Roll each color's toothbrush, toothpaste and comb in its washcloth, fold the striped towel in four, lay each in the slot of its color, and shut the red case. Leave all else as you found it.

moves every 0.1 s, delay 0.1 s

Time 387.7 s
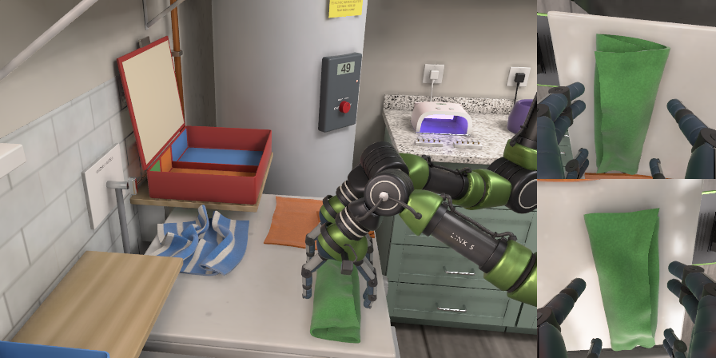C525 R535643460500600500599500486100t500441645i512558647m488558647e633606482 L532643433500600500401500513101t500559646i512442647m488442647e621607386

R500509499 L501510501t500501499
R501510499i500501500 L501510500
R501510499 L501510500
R501511500 L501510500
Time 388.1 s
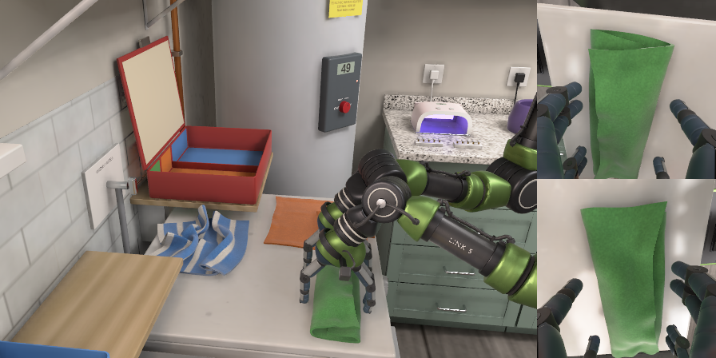C525 R535646459500600500599500486104t500439646i512560646m488559646e633607483 L531646433500600500401500513104t500561645i512441647m488440647e621607386

R501510500 L501510500
L501507500
hold
hold
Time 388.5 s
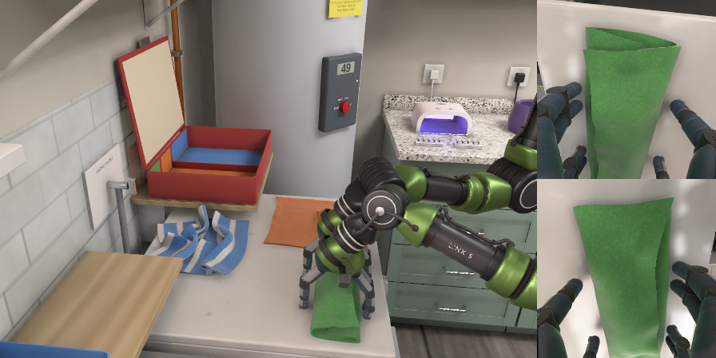C525 R535649459500600500599500486104t500439646i512560646m488560646e634607483 L532650433500600500401500513104t500561645i512441647m488440647e622607386

hold
R500500500t500504500i500496500m500497500 L500499500t500496500i500503499m500503499
R499500500t500503501i500497501m500497501 L498499501t500496501i500501500m500501500
R498499500t500503500i500496500m500496500 L497498501500501500500t500493501i500504500m500504500
R497499500500499500500t500504500i500495500m500495500 Lt500495500i500505500m500505500
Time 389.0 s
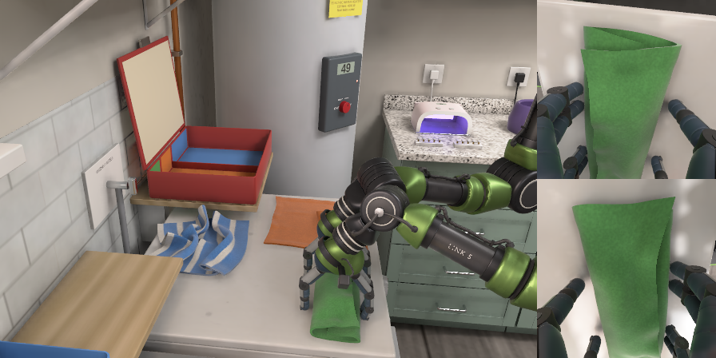C525 R535650459500600500599500486098t500442646i512557647m488557647e634607483 L531650434500600500401500513098t500557646i512443647m488442647e621607386

L498498500i500504500m500504500
R498499500t500504500i500495500m500495500 Lt500496500i500504500m500504500
R499498500t500504500i500495500m500495500 L498499500t500495500i500505500m500505500
R498498500t500504500i500495500m500495500 L499499500t500495500
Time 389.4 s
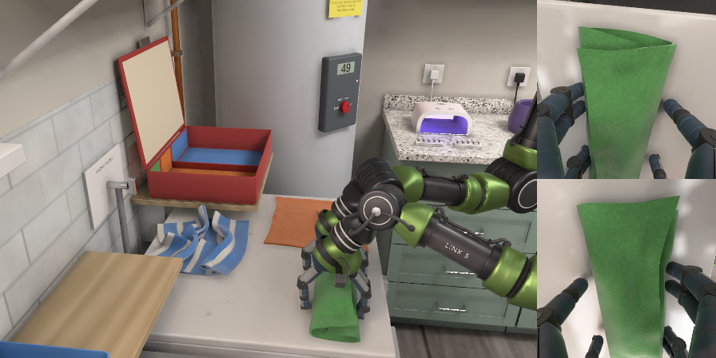C525 R534649459500600500599500487088t500446646i512551646m488551646e633606482 L530649434500600500401500514086t500551646i512448647m488448647e620606387

Rt500504500i500495500m500495500 L498498500t500496500i500505500m500505500
R499499500t500504500i500495500m500495500 Lt500495500i500505500m500505500
R499499500t500504500i500495500m500495500 L499498500i500505500m500505500
R499498500t500504500i500495500m500495500 L499498500t500495500i500505500m500505500
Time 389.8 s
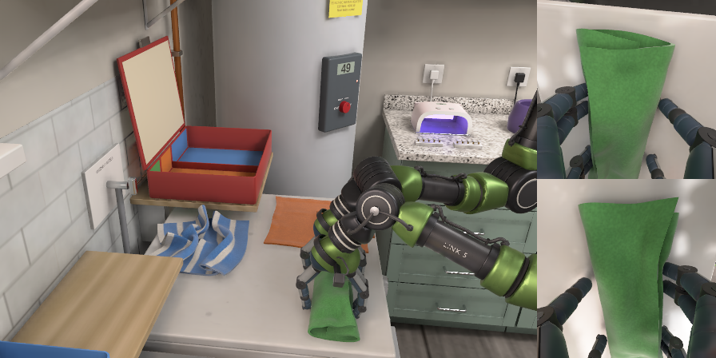C525 R533649459500600500599500487078t500451646i512546646m488546646e632606482 L529649434500600500401500514075t500546646i512454647m488453647e620606387

R499498500t500504500i500495500m500495500 Li500505500m500505500
Rt500504500 L499498500t500499500i500501500m500501500
Rt500504500 Lt500495500i500504500m500504500
R501499500i500497500m500497500 Lt500494500i500505500m500505500
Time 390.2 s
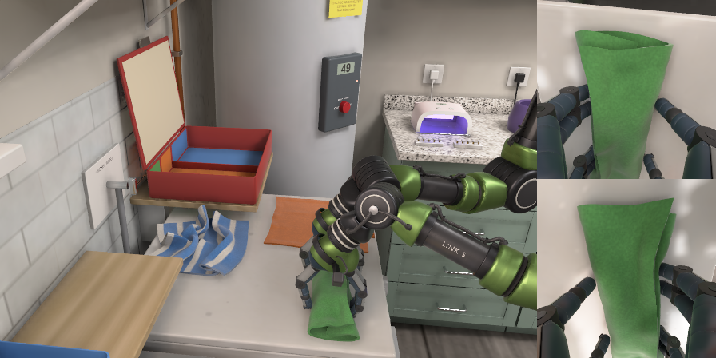C525 R532649459500600500599500487069t500456646i512541646m488541646e632606482 L529648434500600500401500514068t500542646i512457647m488457647e619606387

Rt500506499i500495500m500495500 Lt500494500
Ri500495500m500495500 Lt500495500i500504500m500504500
Ri500495500m500495500 Li500503500m500503500
Rt500503500i500496500m500496500 Li500503500m500503500
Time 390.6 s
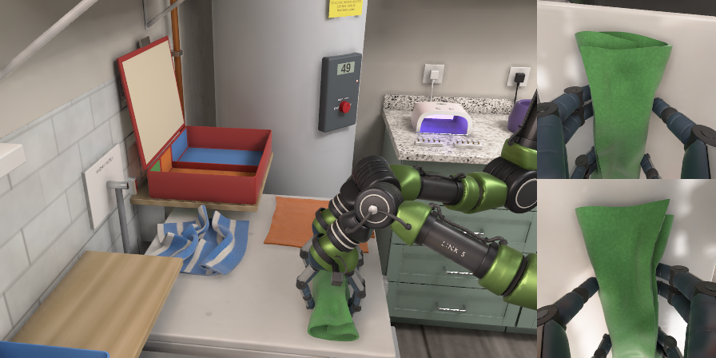C525 R532649459500600500599500487059t500461645i512537646m488537646e632606482 L529648434500600500401500514057t500536646i512462647m488462647e619606387

hold
Li500502500m500502500
Rm500498500
hold
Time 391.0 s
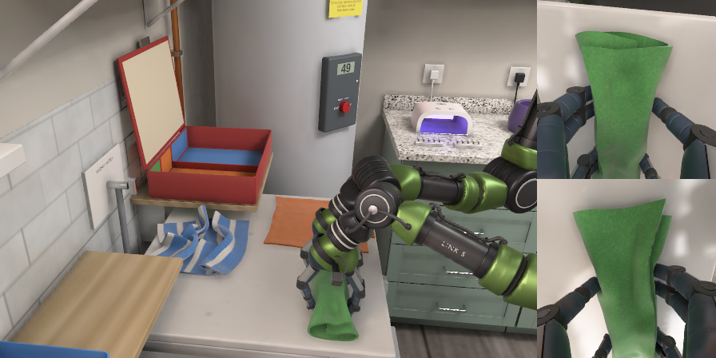C525 R532649459500600500599500487056t500462645i512535647m488535647e632606482 L529648434500600500401500514055t500536646i512464647m488463647e619606387

Ri500499500
hold
L501500500
Rt500498500i500502500m500502500 L502500500t500502500i500498500m500499500
R502500501i500503500m500503500 L503501500t500503500
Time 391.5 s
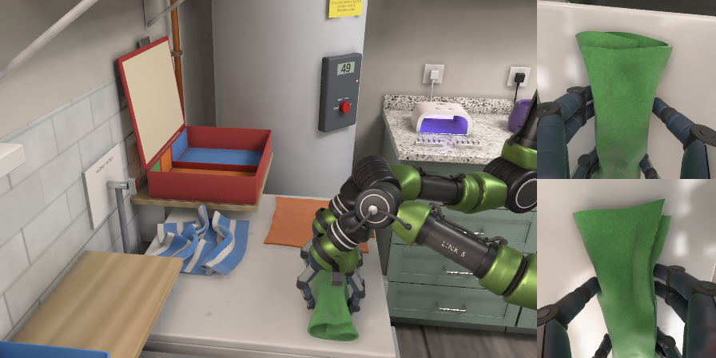C525 R532649459500600500599500487055t500462645i512534647m488534647e632606482 L529648434500600500401500514055t500536646i512464647m488463647e619606387

R503500501500501500500t500489500i500513500m500513500 Lt500513500i500489500m500490500
Rt500497500i500505500m500505500 L503500500t500504500i500496500m500497500
R503499500t500491500i500510500m500510500 L503500500t500510500i500490500m500491500
R503499499t500497500i500504500m500504500 L504499500t500504500i500496500m500496500
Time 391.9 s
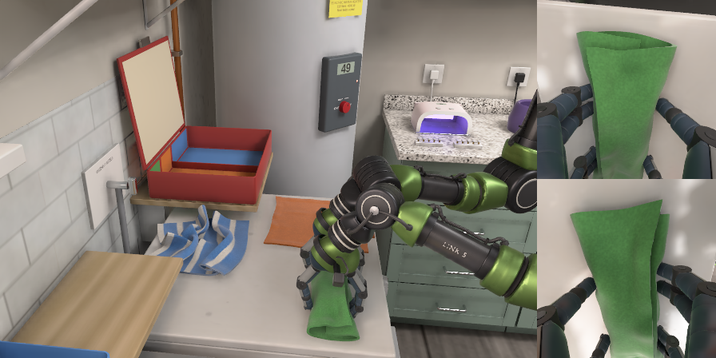C525 R533649460500600500599500486070t500456645i512542647m488543647e632606482 L529649434500600500401500514069t500544646i512458647m488457647e620606387

R504499499t500489500i500512500m500512500 L504499500t500512500i500488500m500488500
Rt500497500i500504500m500504500 L504498500t500504500i500496500m500496500
R503498500t500490500i500510500m500510500 L503498499t500510500i500490500m500490500
R503497500t500496500i500504500m500504500 L503497499t500505499i500494499m500495499
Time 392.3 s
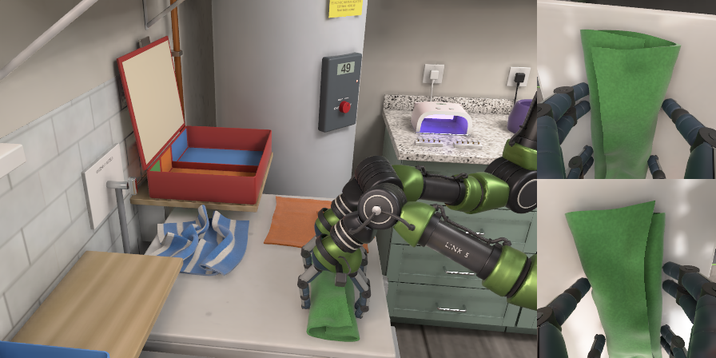C525 R534649459500600500599500486086t500448645i512551647m488551647e633606482 L530649434500600500401500514087t500553646i512449647m488449647e621607386

R503496500t500492500i500508500m500508500 L503496499t500507499i500492499m500492499
R504494499 L503495500
R504491500 L504491499t500503500i500497500
R504486501500500501500t500499500i500501499m500500499 L503487498500500501500t500501500i500500501m500499500
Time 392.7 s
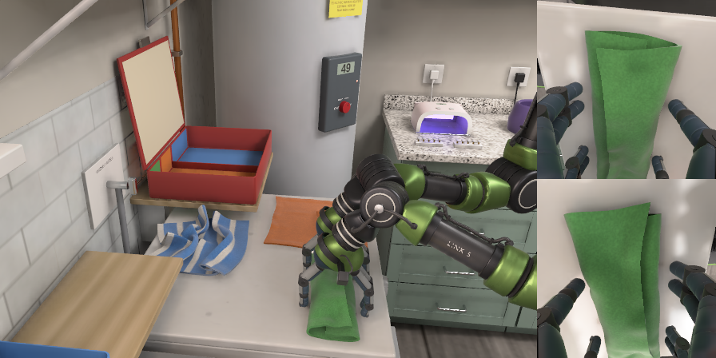C525 R535647459500600500599500486102t500440645i512559647m488559647e633606483 L531647433500600500401500514102t500560645i512441646m488441646e621607386

R503480502500500502500 L503480497500500502500i500501500
R503476503500500503500t500502500i500498500m500499500 L503476496500500503500t500499500i500501500m500502500
R504474504501500503500t500505501i500497501m500498501 L503473496500500504500t500495501i500503500m500504501
R505474505501500503500t500503500i500497500m500497500 L504474495500500504500t500497500m500503500
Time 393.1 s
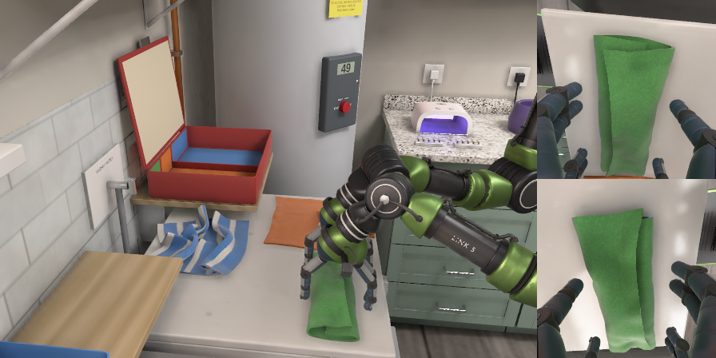C525 R535641460497600500599503486101t500440646i512559647m488559647e634607483 L532641432498600500401498514102t500560645i512441647m488441646e622607386

R507476506501500504500t500503500i500497500m500497500 L504476493500500504500t500496501i500503501m500504501
R508479508500500505500 L505479491500500504500t500498500i500503500m500503500
R510481511501500505500t500502500m500499500 L507481488501500505500t500498500i500502500
R512482514501500506500t500507500i500494500m500494500 L509482485501500506500t500493500i500505500m500505500
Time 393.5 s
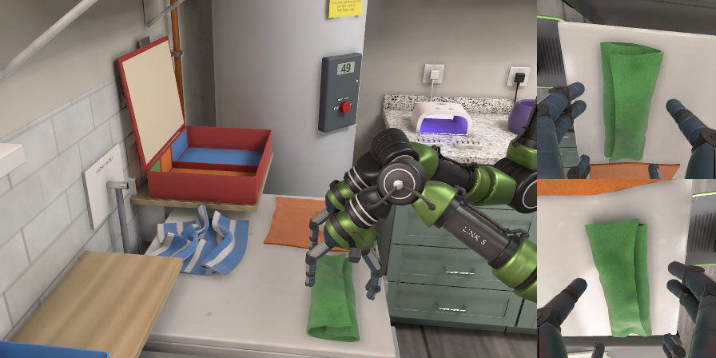C525 R537633462492600501599508486095t500444646i512555647m488556647e638607484 L533633430492600501401492514094t500556646i512445647m488445647e624607384

R515483517501500507500t500504500i500495500m500496500 L510483482501500507500t500496500i500504500
R515485517501500507500t500504500i500495500m500496500 L510485482501500507500t500496500i500504500m500505500
R511490513501500505500t500502500i500498500 L508490487500500506500t500498500i500504500
Rt500509500i500494500m500493500 L505495494500500503500t500496500i500502500m500503500
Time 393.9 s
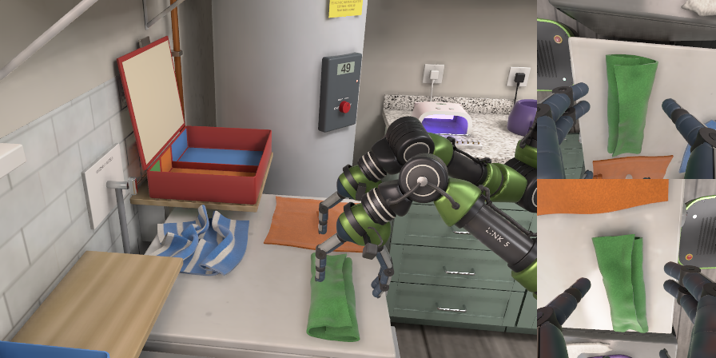C525 R542627468484599502598516486085t500449646i512550647m488551647e645608486 L536627424484599502402484514084t500551646i512449647m488450647e631608380

Rt500501500i500499500m500499500 Lt500489500i500507500m500507500
R501500500t500507500i500493500m500494500 Lt500499500i500501500m500502500
Rt500497500i500501500m500501500 Lm500499500
Ri500501500
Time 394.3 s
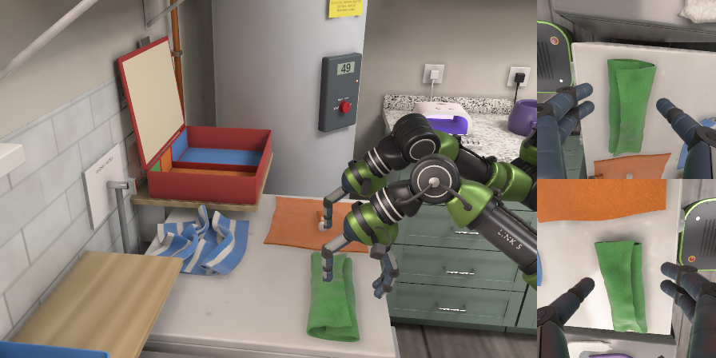C525 R542626469483599502598517486074t500455646i512546647m488547647e646608487 L536626423483598502402483514074t500545646i512453647m488455647e632608380

Rm500502500 B500494500
B500483500
B500471500
L501499505 B500460500
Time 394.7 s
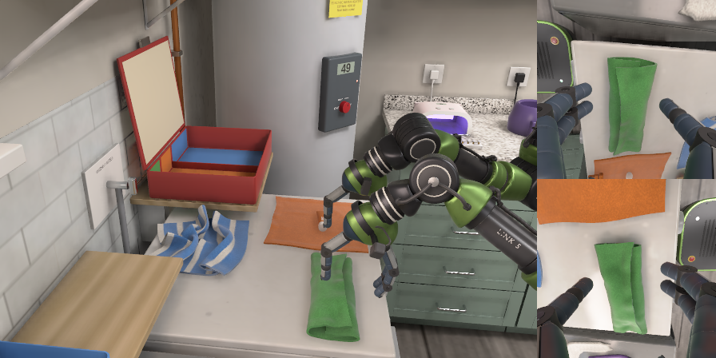C525 R543626472483599503598517487080t500451646i512547647m488548647e647608493 L537626426483598503402483513079t500548646i512452647m488452647e633608386

B500450500
B501441500
B501436499
B500434499
